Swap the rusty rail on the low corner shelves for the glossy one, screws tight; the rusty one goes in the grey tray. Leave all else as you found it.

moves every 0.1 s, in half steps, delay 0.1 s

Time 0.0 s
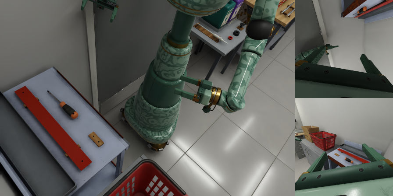C554 R472650455488508401404473510110e530628557 L556674396407507535464465413110e626626431

hold
B501503504
B505511513
B509522526
B513534538
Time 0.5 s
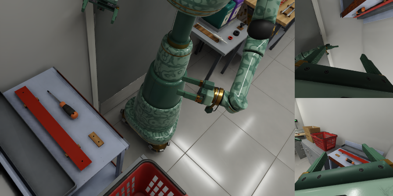C554 R473650451490507401404474507110e530628554 L559673393406507533467465412110e627626430

B516544549
B518551558
B520556565
B520559568
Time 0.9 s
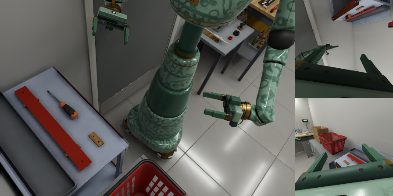C554 R491650417505508400404474493110e530628532 L584674373402507519480466408110e644626422

B520560568
B520558566
B519553561
B517546552
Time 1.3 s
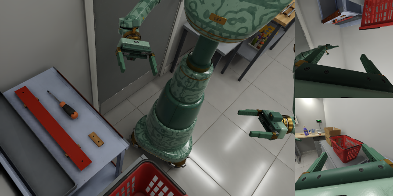C554 R520650380524508403407473474110e536628500 L620674355400507499498466406110e669626414

B514536541
B510526530
B506515518
hold
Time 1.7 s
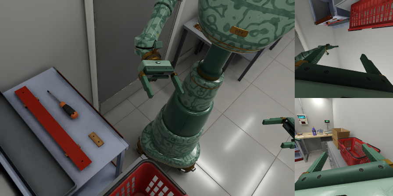C554 R540650361535508407410473464110e544628480 L642674347401507488509466406110e686626411

hold
hold
hold
hold
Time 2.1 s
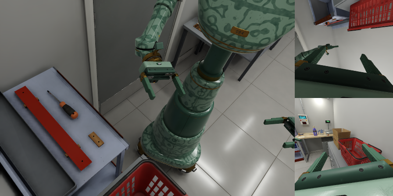C554 R540650361535508407411474464110e545628478 L642674347401507488509465407110e688626411

hold
hold
hold
R500494500499492504460 L493484490507498502460
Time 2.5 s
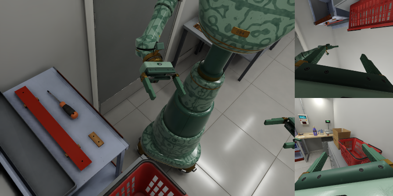C554 R540650361535508407411473464110e545628478 L643674347401507488509465407110e688626411

R506486498499482511460 L486466475517496501460
R509476495497470520460 L477442457528494502460
R509470495498456528487 L467422445536490502478
R508468498498446534500 L458408435542488500500
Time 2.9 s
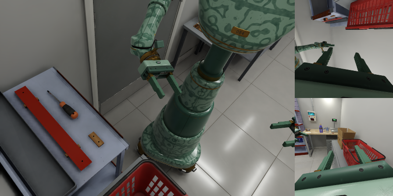C554 R542647360549511413421464451061e537627477 L639665341401508486512480403057e689625412

R504470501501442539500 L452402435543486496500
R502476506503442545500 L446402439535486492500e514492485
R498482507506442548500 L444406444526484488500e510492478
R490492509505442551500 L435406450516484485500e505492469
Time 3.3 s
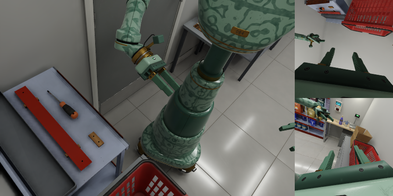C554 R543641361573530439460447425062e515621467 L629646328404517480522506403056e693624411

R482500510503444551500 L427406457505484482500e501490460
R476508509501446552500 L416406464492486479500e487494456
R472512510498448551500 L413406474481488478500e472496454
R467518514496446549500 L411412489472494481500e457502461
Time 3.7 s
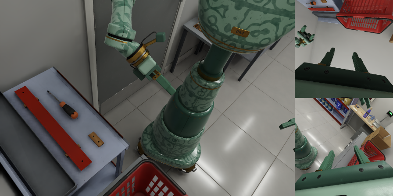C554 R539642362575559470512443419062e501611453 L613627319410531470532503405056e693622403

R460520518494442550500 L411418501462498484500
R446520520494438550500 L406422520451506483500
R436518523495436547500e487470456 L402426535444512481500
R424512525497432547500 L403438552440518480500
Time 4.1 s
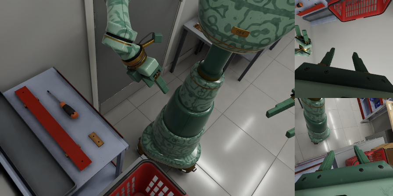C554 R529646366557582495562453437062e496604442 L593610320413532461530471409056e682623395

R414508527499430546500 L407452565438524481500
R406500528504432543500 L416474581433532478500
R404492528509432539500 L423494594430540475500
R394480529513432538500e487466477 L438518602428548469500
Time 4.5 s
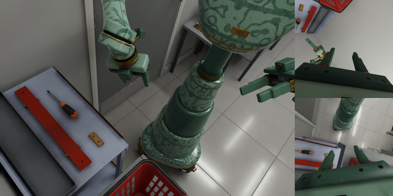C554 R511647371526595517595478478062e492597435 L574602335411528464506429430056e673624393

R386470530519430536500e484464482 L456538598434550467500
R379458529525430534500e473444481 L476552586442552465500
R375448529531430533500e466424483 L493560575451554462500
R373434529536434531500e468414482 L512554561463556461500
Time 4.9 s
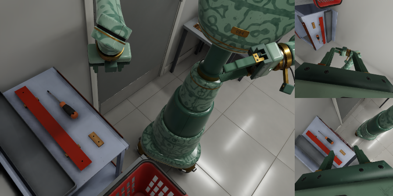C554 R486640377489593535597502526062e488588431 L566610354409538482468409473056e676622390

R377424530542438529500e473416485 L525542555476560461500
R390420528543446525500e479426492 L529510550491560469500
R401422525542454521500e486438494 L529482548503556476500e501442427
R426438518534466517500e491452492 L522466539510544485500
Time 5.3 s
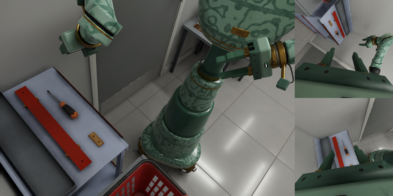C554 R462624383454575547576505565062e482571428 L570615365419558510443418506056e681612375

R451458512524478512500e496472499 L515466529510530493500
R477478507512488507500e498484499 L509478516507516496500
hold
hold
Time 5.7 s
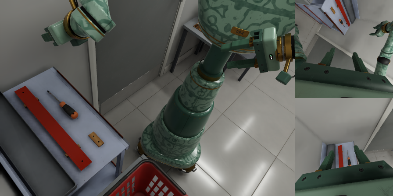C554 R452617385442564550565500576062e481564428 L572610370426561527440421513056e680604367

L502498499
hold
R501500502
R501502502 L500500500
R501506502e500504500 L500506500e505500494
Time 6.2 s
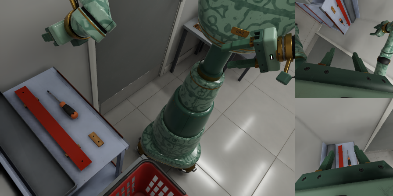C554 R452617385442564550565500576062e481564428 L572610370426561528440421513056e679604367

R500514500e499508498 L501514502e507502489
R500520500e499512498 L502520501e509508489
R500526500e499520498 L500526500e507514489
R500532500e499528498 L500532500e505522490
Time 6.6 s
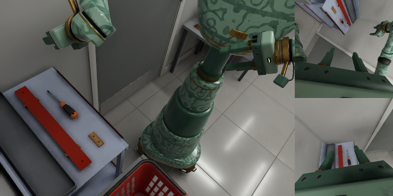C554 R452620385442564550565500576062e481566428 L573613370426561528440421512056e681605365

R501540502e499534498 L501540502e506530492
R501546502e499538498 L501546502e507534494
R500552500e501542498 L501552502e507536496
R500550500e501544498 L500552500e505536496
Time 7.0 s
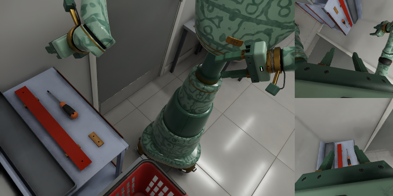C554 R452629385442564550565500576062e481572427 L572623370426561528440421512056e682610364

R502544499e499540498 L502546499e505536496
R501540502e500538500 L502540499e503536495
R501540502e500538500 L501538502e503536495
R501542502e500540500 L501542502e503536495
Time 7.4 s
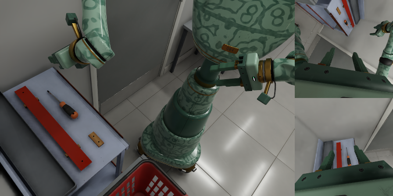C554 R452639385442564550565500576062e481581427 L573632370426561528440421513056e683618363

R500542500e499540498 L501544502e503536495
R500540500e499538498 L500540500e503536495
R500542500e499540498 L500542500e501538496
R502540501e500540500 L500540500e501538496
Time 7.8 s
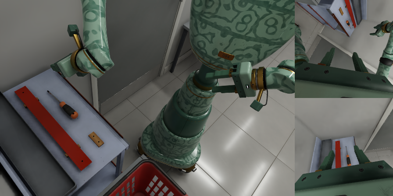C554 R452648385442564550565500576062e481589427 L572641370426561528440421512056e683626362

R501540502e498540501 L501540502e503538495
R500542500e499540498 L501542502e503538495
R500544500e499540498 L501544502e503540495
R502544499e499542498 L500544500e501540498
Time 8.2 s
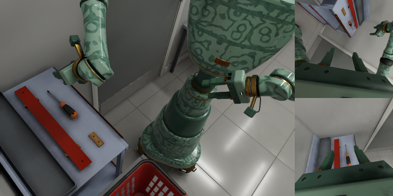C554 R452657385442564550565500576062e481598426 L572650370426561528440421512056e683634361

R501540502e498540501 L500540500502500499500e501538496
R501538502e498536501 L500536500e501536496
R501540502e498538499 L502538501e503538495
R500544500e499542498 L502544501e503540495
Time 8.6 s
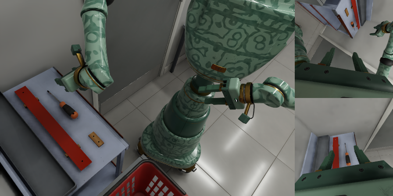C554 R452666385442564550565500576062e480606426 L572659370426561528440421512056e683642360

R500542500e498542499 L500544500e503540495
R500540500e498538499 L500542500e501540496
R501542502e498540499 L501544502e501540496
R501542502e498540499 L501542502e503538495
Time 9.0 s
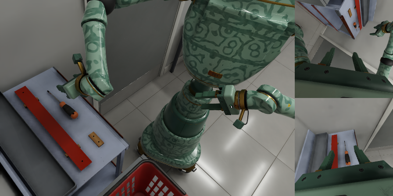C554 R452675385442564550565500576062e480614426 L572668370426561528440421512056e684650359

R501540502e498538499 L500538500e500538494
R500542500e497538497 L500540500e500540494
R500542500e497540497 L500542500e502540493
R500544500e498542499 L501544502e502542493
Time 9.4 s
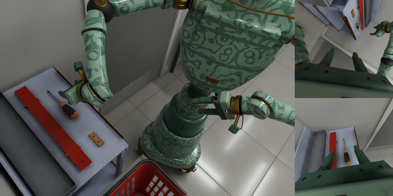C554 R452684385442564550565500576062e479622426 L572677370426561528440421512056e684658358

R501542502e496540499 L501542502e502542493
R501540502e496540499 L501540502e502540493
R500540500e495538497 L500540500e502538493
R500538500e497536497 L500538500e502538491
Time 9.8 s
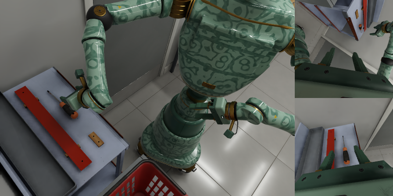C554 R452693385442564550565500576062e478631425 L572686370426561528440421512056e684667357

R501540502e495538497 L500542500e502540491
R501540502e495540497 L500542500e502540491
R500540500e495538497 L501540502e502540491
R500540500e494536495 L502540501e502540491
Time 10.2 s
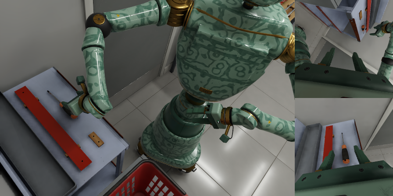C554 R452701385442564550565500576062e477639425 L572695370426561528440421512056e684675355

R501538502e495536497 L502538501e501538489
R502530501e493532498 L500532500e500534487
R502524501e495524497 L500524500e499526488
R500516500e497514497 L501516502e499516490
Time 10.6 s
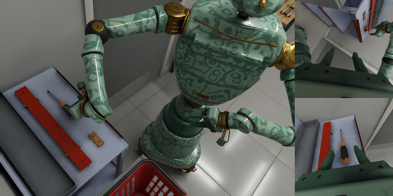C554 R453709385442564550565500576062e476646425 L572702370426561528440421512056e684683353

R501510502 L501508502e500506494
Le501500498
R501500502
hold
